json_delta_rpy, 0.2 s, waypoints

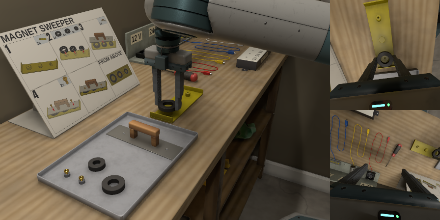R 694 -289 254, 0 0 -100, 0 100 0, 128. L 601 76 41, 0 0 -100, -98 19 0, 58. Camera 338 875 473, 28 -83 -48, -95 -32 0

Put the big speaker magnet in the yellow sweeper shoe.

{"right": {"position": {"x": -0.2, "y": 0.2, "z": 0.4}, "rotation": {"roll": 0.0, "pitch": -0.1, "yaw": 0.0}}, "left": {"position": {"x": -0.5, "y": -1.0, "z": -1.7}, "rotation": {"roll": -0.3, "pitch": -0.2, "yaw": 0.3}, "grip": 0.37}}
